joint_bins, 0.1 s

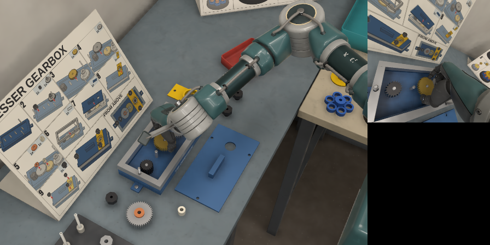R joints 84 36 -103 105 44 -86 107, 569 -110 42, 0 -1 -100, 86 -51 1, 31, tips 14 15 124, 15 76 125, 6 45 63, -10 42 56, -22 42 51. Torso joints 701. Base. Camera 171 486 1043, 30 -53 -79, -87 -50 0

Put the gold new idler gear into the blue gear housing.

127 128 128 127 127 128 128 41 128 128 128 128 128 128 128 128 128 128 128 128 128 128 128 128 128 128 128
